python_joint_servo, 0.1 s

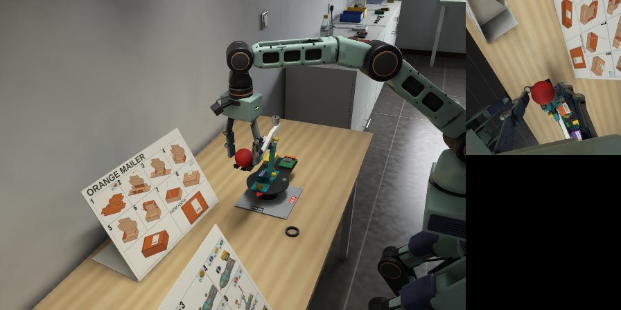R joints -23 45 9 46 -7 90 -52, 593 273 293, 0 -1 -100, 99 -17 0, 74. Torso joints 288. Base. Camera 164 1162 865, 40 -77 -50, -90 -44 -4
arm.servo_j([-0.393, 0.781, 0.150, 0.812, -0.115, 1.563, -0.901])
arm.gripper.move(0.074)
torso.move(0.288)
base.move(0.000, 0.000, 0.000)

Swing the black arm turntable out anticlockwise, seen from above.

arm.servo_j([-0.395, 0.783, 0.150, 0.790, -0.115, 1.582, -0.901])
